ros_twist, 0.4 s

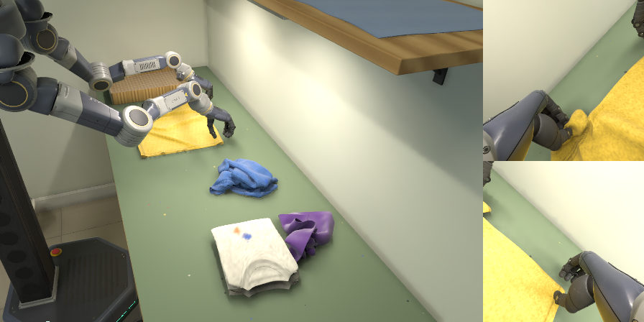R 657 61 816, 3 0 -100, 98 20 3, 28, tips 15 26 124, 21 68 125, 4 68 125, -12 69 122, -27 71 109. L 661 337 815, 7 -1 -100, -98 17 -7, 0, tips 15 -30 124, 20 -46 124, 3 -45 124, -12 -47 122, -28 -49 109. Base. Camera 353 -1200 1563, 25 79 -56, 96 -29 1

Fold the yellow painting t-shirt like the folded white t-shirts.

right_twist: {linear: {x: 0.004, y: 0.001, z: -0.044}, angular: {x: -0.01, y: -0.01, z: -0.13}}
right_gripper: {position: 0.027}
right_thumb: {thumb_x: 0.000, thumb_y: 0.000, thumb_z: 0.000}
right_index: {index_x: 0.000, index_y: 0.000, index_z: 0.000}
right_middle: {middle_x: 0.000, middle_y: 0.000, middle_z: 0.000}
right_ring: {ring_x: 0.000, ring_y: 0.000, ring_z: 0.000}
right_little: {little_x: 0.000, little_y: 0.000, little_z: 0.000}
left_twist: {linear: {x: 0.000, y: 0.000, z: 0.000}, angular: {x: 0.00, y: 0.00, z: 0.00}}
left_gripper: {position: 0.000}
left_thumb: {thumb_x: 0.000, thumb_y: 0.000, thumb_z: 0.000}
left_index: {index_x: 0.000, index_y: 0.000, index_z: 0.000}
left_middle: {middle_x: 0.000, middle_y: 0.000, middle_z: 0.000}
left_ring: {ring_x: 0.000, ring_y: 0.000, ring_z: 0.000}
left_little: {little_x: 0.000, little_y: 0.000, little_z: 0.000}
cmd_vel: {linear: {x: 0.000, y: 0.000}, angular: {z: 0.000}}
